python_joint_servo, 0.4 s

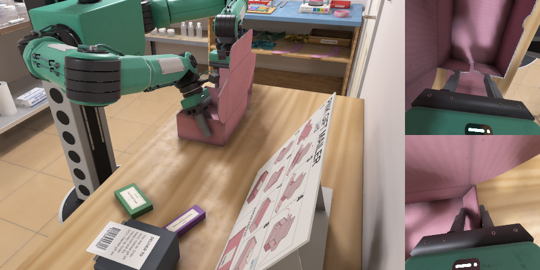R joints 100 30 -109 125 -118 85 -86, 522 -108 45, 47 -13 -87, 2 -99 16, 34. L joints 97 39 -94 118 95 -88 -10, 489 126 91, 1 0 -100, -100 -2 0, 57. Torso joints 514. Base. Camera 858 -884 567, -36 76 -54, 91 41 -3
right.servo_j([1.751, 0.532, -1.900, 2.178, -2.061, 1.479, -1.493])
right.gripper.move(0.034)
left.servo_j([1.691, 0.676, -1.637, 2.054, 1.651, -1.533, -0.179])
left.gripper.move(0.057)
torso.move(0.514)
base.move(0.000, 0.000, 0.000)

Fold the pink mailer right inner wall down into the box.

right.servo_j([1.753, 0.530, -1.901, 2.176, -2.062, 1.481, -1.499])
right.gripper.move(0.025)
left.servo_j([1.683, 0.675, -1.643, 2.049, 1.649, -1.531, -0.183])
left.gripper.move(0.058)
